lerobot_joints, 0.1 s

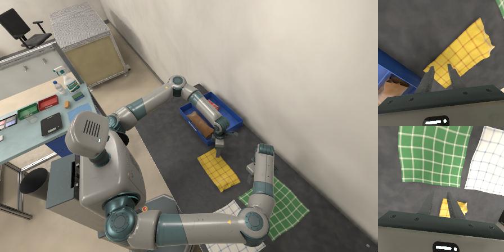R joints 85 25 -95 78 91 -87 -48, 674 -152 105, -11 -2 -99, -98 -18 11, 39. L joints 91 26 -110 96 96 -72 42, 583 101 73, -12 -3 -99, -44 -90 7, 43. Torso joints 753. Base. Camera 320 -497 1150, 12 63 -77, 93 -35 -13
{"right_j1.pos": 85.4, "right_j2.pos": 25.2, "right_j3.pos": -95.1, "right_j4.pos": 77.9, "right_j5.pos": 91.5, "right_j6.pos": -86.9, "right_j7.pos": -47.6, "right_grip.pos": 31, "left_j1.pos": 91.0, "left_j2.pos": 25.5, "left_j3.pos": -109.6, "left_j4.pos": 95.9, "left_j5.pos": 95.8, "left_j6.pos": -71.7, "left_j7.pos": 41.8, "left_grip.pos": 34, "t1.pos": 752.8, "forward.pos": 0.0, "left.pos": 0.0, "turn_left.pos": 0.0}

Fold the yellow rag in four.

{"right_j1.pos": 87.1, "right_j2.pos": 29.2, "right_j3.pos": -96.3, "right_j4.pos": 81.1, "right_j5.pos": 91.2, "right_j6.pos": -84.7, "right_j7.pos": -48.4, "right_grip.pos": 31, "left_j1.pos": 91.9, "left_j2.pos": 24.1, "left_j3.pos": -110.7, "left_j4.pos": 99.6, "left_j5.pos": 92.4, "left_j6.pos": -70.3, "left_j7.pos": 58.3, "left_grip.pos": 34, "t1.pos": 749.8, "forward.pos": 0.0, "left.pos": 0.0, "turn_left.pos": 0.0}
